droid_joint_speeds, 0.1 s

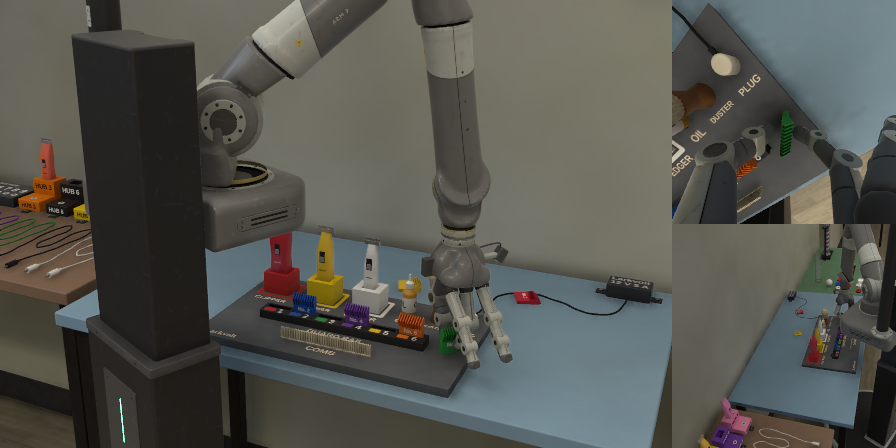R joints 37 42 1 130 -5 9 72, 370 -227 54, 0 0 -100, -32 -95 0, 23, tips 0 -25 176, 30 125 157, 0 22 178, -30 125 157. Torso joints 868. Base. Camera -647 -1113 732, 61 72 -33, 77 -64 0

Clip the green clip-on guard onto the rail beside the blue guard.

[0.01, 0.01, 0.00, -0.02, -0.01, 0.02, -0.01, 0.84, 0.000, 0.000, 0.000, 0.000, 0.000, 0.000, 0.000, 0.000, 0.000, 0.000, 0.000, 0.000, 0.000, 0.000, 0.000, 0.00]
